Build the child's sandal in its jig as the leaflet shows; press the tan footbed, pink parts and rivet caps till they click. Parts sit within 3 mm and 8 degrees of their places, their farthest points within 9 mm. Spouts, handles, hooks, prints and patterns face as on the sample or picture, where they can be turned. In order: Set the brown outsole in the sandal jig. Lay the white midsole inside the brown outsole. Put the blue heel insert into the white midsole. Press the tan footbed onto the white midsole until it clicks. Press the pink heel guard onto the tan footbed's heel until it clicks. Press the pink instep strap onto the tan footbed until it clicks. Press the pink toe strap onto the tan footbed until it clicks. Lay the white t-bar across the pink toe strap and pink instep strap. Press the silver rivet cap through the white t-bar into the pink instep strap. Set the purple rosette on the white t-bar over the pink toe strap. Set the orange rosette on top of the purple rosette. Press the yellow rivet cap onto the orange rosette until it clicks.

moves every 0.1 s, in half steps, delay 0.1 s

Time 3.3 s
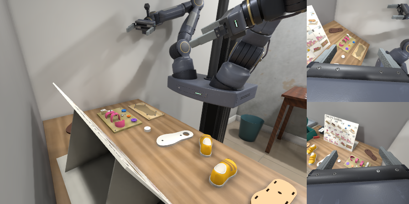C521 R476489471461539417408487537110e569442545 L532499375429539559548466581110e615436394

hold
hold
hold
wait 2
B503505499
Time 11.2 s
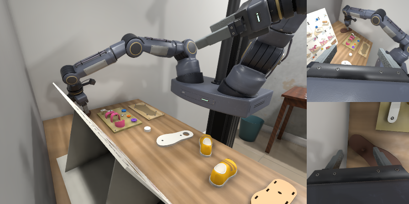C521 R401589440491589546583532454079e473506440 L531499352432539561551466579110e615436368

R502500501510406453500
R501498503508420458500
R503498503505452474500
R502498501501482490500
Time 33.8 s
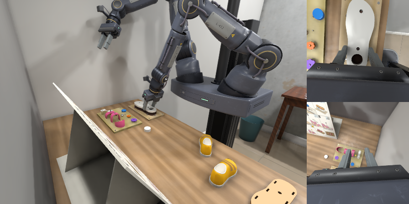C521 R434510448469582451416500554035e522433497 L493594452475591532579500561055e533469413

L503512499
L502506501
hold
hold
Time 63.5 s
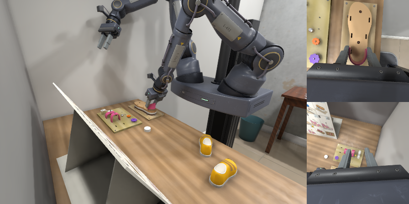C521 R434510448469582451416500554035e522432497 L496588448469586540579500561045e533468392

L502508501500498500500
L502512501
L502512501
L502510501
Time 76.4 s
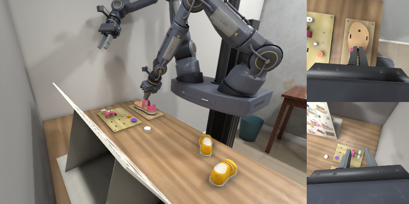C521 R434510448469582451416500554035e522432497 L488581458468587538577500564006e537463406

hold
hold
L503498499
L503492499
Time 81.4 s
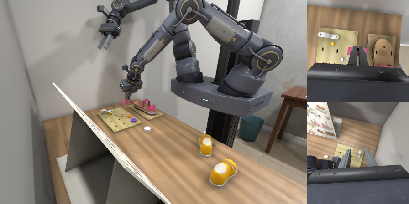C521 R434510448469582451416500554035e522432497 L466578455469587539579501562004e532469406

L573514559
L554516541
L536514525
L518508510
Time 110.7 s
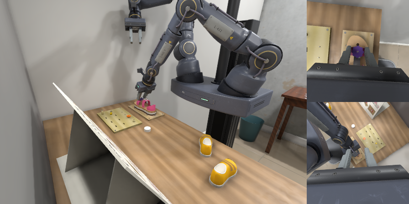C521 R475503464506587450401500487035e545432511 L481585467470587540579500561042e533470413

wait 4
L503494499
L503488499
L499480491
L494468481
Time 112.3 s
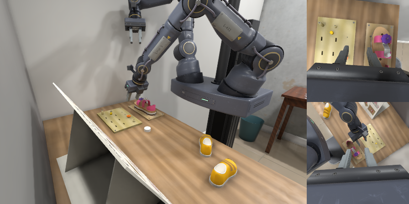C521 R475503463506587450401500487035e545433511 L468579440470587540579500561047e532472388

L484550461
L493536478
L499520491
hold
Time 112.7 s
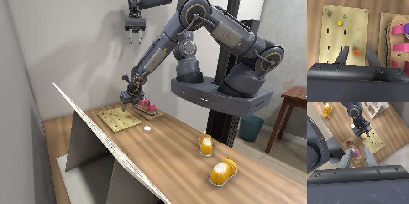C521 R475503464506587450401500487035e545433511 L465589433470587540580500561047e529480384

L503500499
hold
hold
L502506501
L504514499
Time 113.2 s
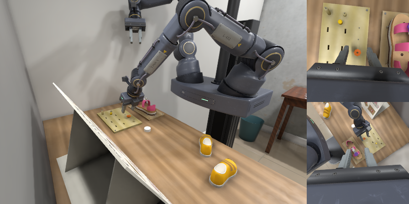C521 R475503464506587450401500487035e545433511 L465590433470587540579500561047e529480384

L504524499
L503528499
L503522499
L503512499
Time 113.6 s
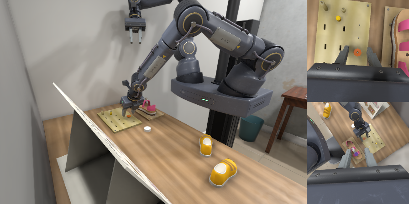C521 R475503464506587450401500487035e545433511 L465595433470587540579500561047e527485384

hold
hold
L502498501499498502460
L502498501499498502460
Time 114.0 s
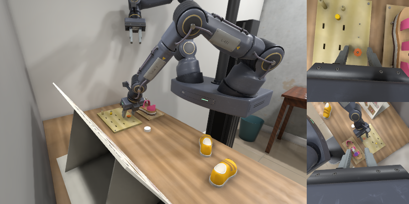C521 R475503464506587450401500487035e545433511 L465596433469587539579500561047e527485384

L503498499500500500460
L503498499
L502498501500500500463
L502498501
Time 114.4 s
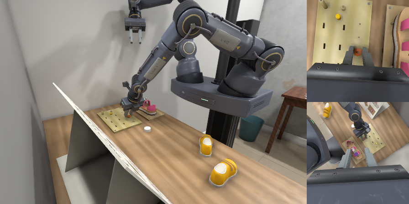C521 R475503463506587450401500487035e545433511 L465596433469587539579500561022e527485384

hold
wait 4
L502490501
L503476503
L508454513
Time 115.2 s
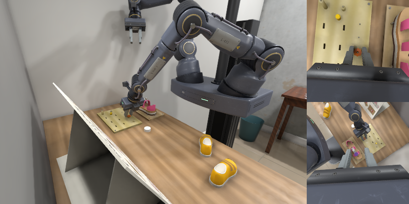C521 R475503464506587450401500487035e545433511 L465595433469587539579500561021e528483385

L516436527
L526432549
L533436570
L539452585
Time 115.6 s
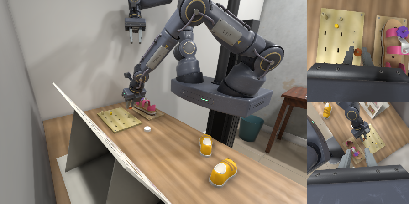C521 R475503464506587450401500487035e545433511 L469582441469587539579501561021e532471393

L544468593
L543490591
L539504585
L529512563
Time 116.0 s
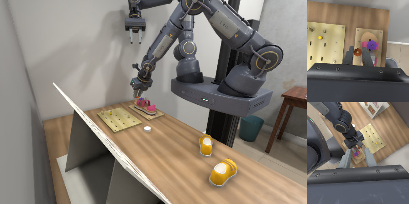C521 R475503464506587450401500487035e545433511 L477577460469587539579501561021e535465410

L518512536
L509508516
L505502504
hold
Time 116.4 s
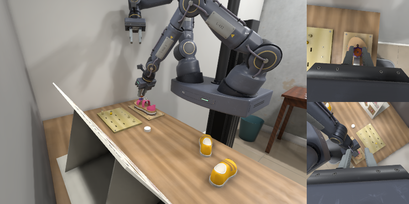C521 R475503463506587450401500487035e545433511 L481579468469587539579500561021e535466414

hold
L500500500500498500500
L500502500500496500500
L503508499
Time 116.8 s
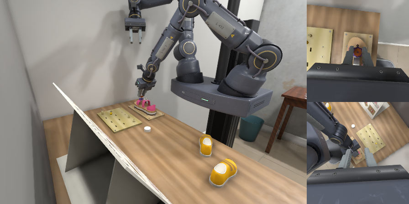C521 R475503464506587450401500487035e545433511 L480580468469587539578500562021e535466415

L503512499500498500500
L503512499
L503510499
L503506499
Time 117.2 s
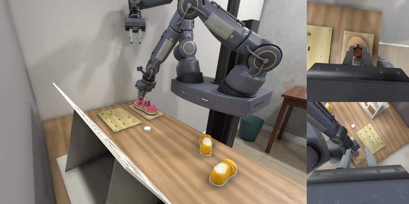C521 R475503464506587450401500487035e545433511 L480582467469587538578500563021e534468415

hold
hold
L502498501499500502512
hold
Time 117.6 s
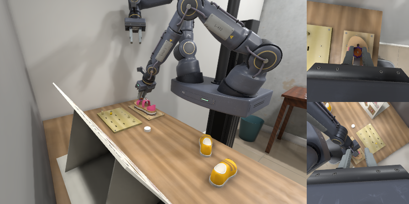C521 R475503464506587450401500487035e545433511 L480583467468587538578501563021e534468415

hold
hold
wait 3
L503490499
L501482498502498501500
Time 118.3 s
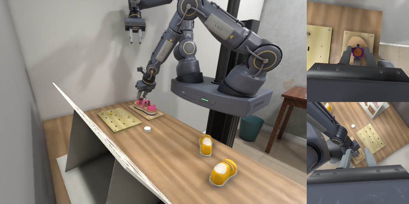C521 R475503464506587450401500487035e545433511 L480583467468587538578501563033e534468415

L490474492
L474472483500496500500e503492484
L450482466500492500500e492506480
L429498453500488500504e482524479
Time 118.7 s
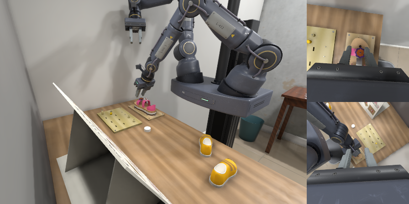C521 R475503464506587450401500487035e545432511 L476578465467586538576501565033e535467412

L417510446500488500500
L413518445500488500500
L412522443500486500500
L414526443500486500500
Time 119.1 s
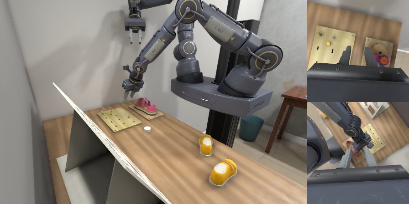C521 R475503464506587450401500487035e545433511 L458581453464587535570500572037e529477408

L419532447499486502500
L431536453501488503500
L452532467501492503500
L471526480499494502500
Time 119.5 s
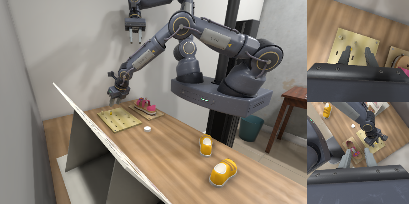C521 R475503464506587450401500487035e545433511 L441588443461586532563500578037e523491406

L490512492
hold
hold
hold
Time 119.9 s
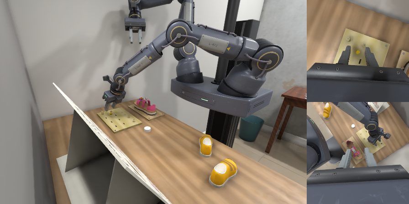C521 R475503464506587450401500487035e545433511 L438591441460586530561501579037e523493407

L502506501
L504516501
L504524499501500498500
L504526499
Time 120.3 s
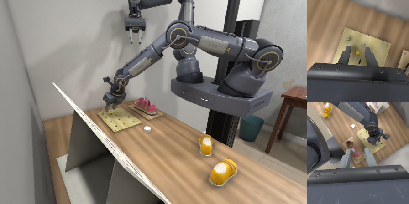C521 R475503464506587450401500487035e545433511 L438594441460587531561500579037e522496407

L504522499
L502512501
hold
L503500499
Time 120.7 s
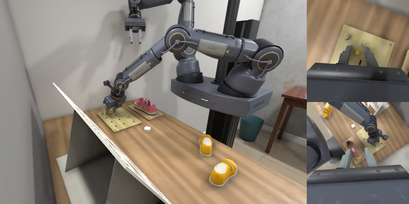C521 R475503464506587450401500487035e545433511 L439597441461587531561500579037e522498407

L503498499500500500463
hold
hold
hold
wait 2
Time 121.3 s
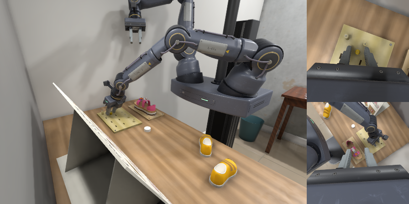C521 R475503464506587450401500487035e545433511 L439597441461587531561500579019e522499407

hold
hold
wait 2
L504488499
L508476503
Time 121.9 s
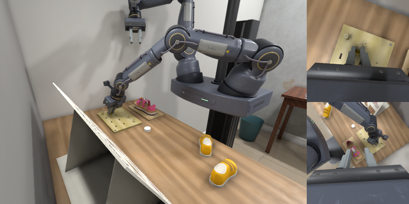C521 R475503464506587450401500487035e545433511 L439597441461587531561500579012e522498407

L516454510500504500500
L530436517500508500500
L549428529500512500500
L565436539500514500500
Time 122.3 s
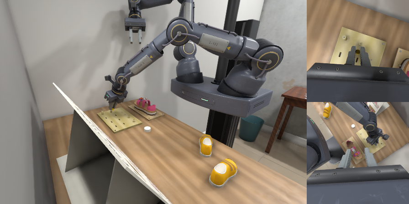C521 R475503464506587450401500487035e545433511 L443586444462587532564500577012e525485407

L577450547500514500500
L586462552500514500500e528438503
L593476557501514498500
L593486555501514498500
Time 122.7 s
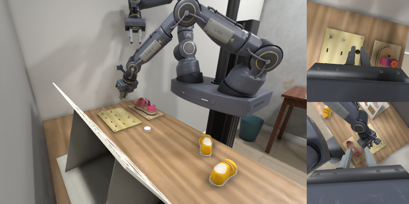C521 R475503464506586450401500487035e545432511 L460577455465587536572500570012e532471408

L591500554501514498500
L579508548500512500500
L558512534500508500500
L537512521500506500500
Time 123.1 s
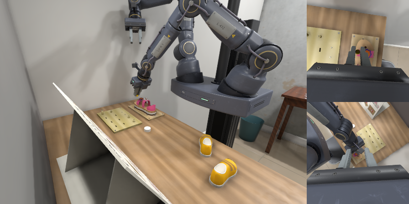C521 R475503464506587450401500487035e545432511 L477577466469587539578500562012e535466412

L518508508
L508502503
hold
hold
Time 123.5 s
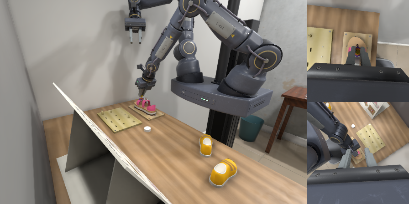C521 R475503464506587450401500487035e545432511 L481579467470587540579499561012e535466413

hold
L500502500500502500500
L500506500
L503510499
L503510499
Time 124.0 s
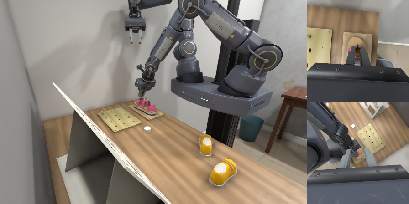C521 R475503464506587450401500487035e545432511 L480580468471587540580499560012e534467412

L503510499
hold
hold
L504514499499500497500
L506524500
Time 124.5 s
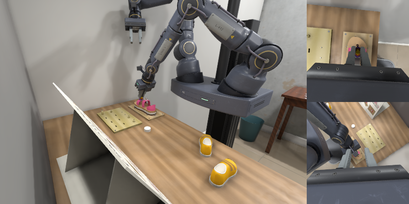C521 R475503464506587450401500487035e545432510 L480581468470587540580499560012e534468412

L509534499497500495500
L511542499
L511544499496502494500
L511546499
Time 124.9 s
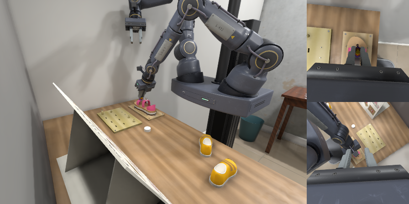C521 R475503463506587450401499487035e545432510 L480581468470586540580499560013e533469412

L511546498
L511544498496500492500
hold
hold
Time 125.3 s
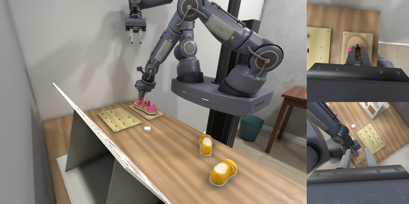C521 R475503463506587450401500487035e545432510 L480582468471587540580499560012e533469412

L506520500497500497500
L503502499500500500500
L502496501
L502494501
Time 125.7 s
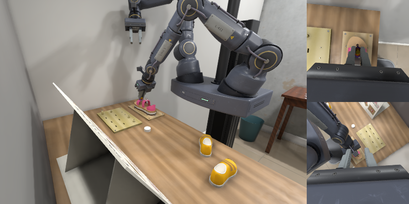C521 R475503464506587450401500487035e545433511 L480582468471587540580499560012e533469412

L502492501
hold
hold
hold
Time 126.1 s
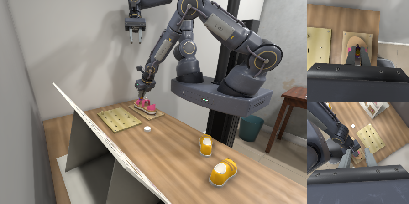C521 R475503464506587450401500487035e545432511 L480581468471587540580499560012e534468413

L502502501
L502506501
hold
L502500501500500500511
hold
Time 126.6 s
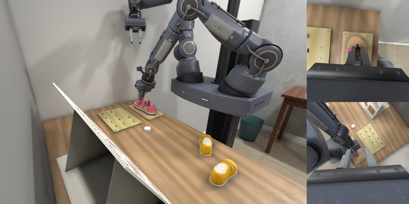C521 R475503463506587450401500487035e545432511 L480582468471587540580499560012e533469413

hold
hold
L503500499
hold
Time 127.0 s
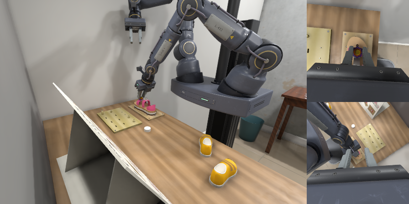C521 R475503464506587450401500487035e545432511 L480582468471587540580499560023e533469413

L503498499
L503492499
L501484498
L496470488
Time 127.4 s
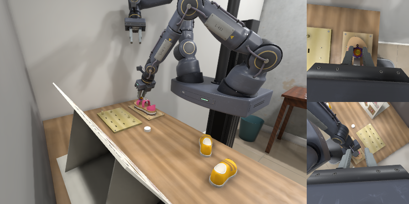C521 R475503464506587450401500487035e545432511 L480580468471587540580499560023e534468412

L487458475499500502537
L473454455
L464460439e504490444
L456470426
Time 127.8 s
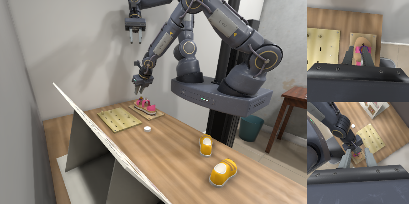C521 R475503464506586450401500487035e545432511 L475572459470587540580500560025e536463405

L450480417
L451492420
L457500428
L469504447
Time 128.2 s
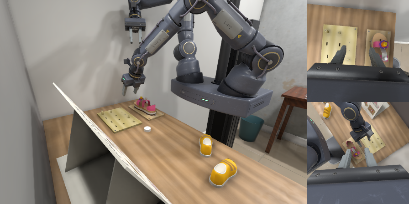C521 R475503463506587450401500487035e545433511 L464570442470587540580500560060e534467393

L479504468
L492502487499498502500
L501500496
hold
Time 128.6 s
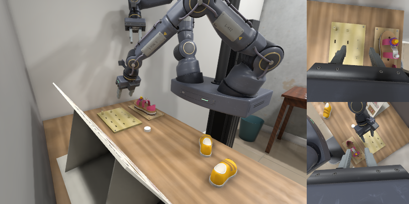C521 R475503464506587450401500487035e545433511 L461570438470587540580500561060e534469390

hold
hold
hold
hold
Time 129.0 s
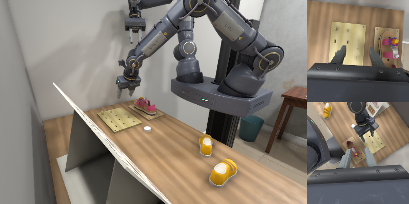C521 R475503464506587450401500487035e545433511 L461570438470587540579500561060e534469390

hold
hold
hold
hold
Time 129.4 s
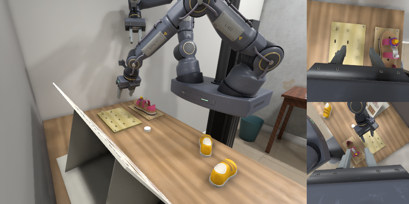C521 R475503464506587450401500487035e545433511 L461570438470587540579500561060e534469390

done
